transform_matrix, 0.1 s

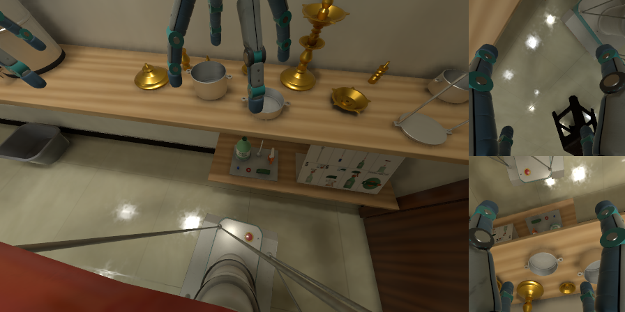R 327 68 238, 0 -1 -100, 82 57 -1, 126, tips 0 -73 123, 72 0 123, 0 72 123, -72 0 123. L 248 382 228, -1 0 -100, 0 -100 0, 126, tips 0 73 123, 73 0 123, 0 -73 123, -73 0 123. Base. Head 15 61. Camera 137 16 357, 46 12 -88, 25 -97 0
right matrix: -0.572 0.820 -0.002 0.327 0.820 0.572 -0.009 0.068 -0.007 -0.007 -1.000 0.238; gripper: 0.126; thumb: 0.000 -0.073 0.123; index: 0.072 0.000 0.123; middle: 0.000 0.072 0.123; ring: -0.072 0.000 0.123
left matrix: 1.000 0.000 -0.007 0.248 0.000 -1.000 -0.004 0.382 -0.007 0.004 -1.000 0.228; gripper: 0.126; thumb: 0.000 0.073 0.123; index: 0.073 0.000 0.123; middle: 0.000 -0.073 0.123; ring: -0.073 0.000 0.123
base: 0.000 0.000 0.000
head: 0.255 1.072

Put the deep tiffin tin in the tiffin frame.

right matrix: -0.572 0.820 -0.003 0.328 0.820 0.572 -0.009 0.068 -0.006 -0.008 -1.000 0.237
left matrix: 1.000 0.000 -0.009 0.249 0.000 -1.000 -0.004 0.383 -0.009 0.004 -1.000 0.228
base: 0.002 -0.004 0.098
